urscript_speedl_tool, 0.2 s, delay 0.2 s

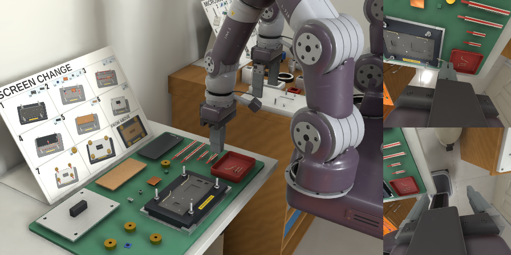R 215 506 1210, 0 100 0, 54 0 84, 94. L 68 574 984, -1 100 -1, 53 2 85, 2. Base. Camera 682, 0 47 88, 100 -1 0

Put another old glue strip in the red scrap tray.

speedl(in_tool([-0.002, 0.002, 0.000, 0.00, 0.00, 0.00]), a=5) # right
rq_move(0) # right
speedl(in_tool([-0.031, 0.125, 0.105, 0.00, 0.00, 0.00]), a=5) # left
rq_move(241) # left
set_base([0.000, 0.000, 0.00])
